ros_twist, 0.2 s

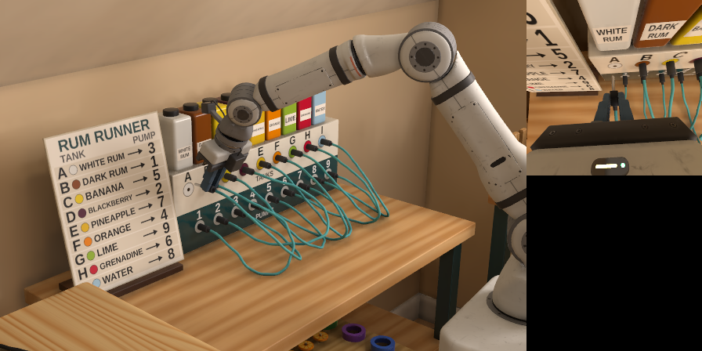R 713 189 189, 49 -4 -87, -9 -100 0, 14. Base. Camera -349 1429 799, 56 -76 -34, -80 -59 -1

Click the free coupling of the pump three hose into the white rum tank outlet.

twist: {linear: {x: 0.050, y: -0.021, z: -0.075}, angular: {x: 0.02, y: 0.00, z: -0.06}}
gripper: {position: 0.000}
cmd_vel: {linear: {x: 0.000, y: 0.000}, angular: {z: 0.00}}
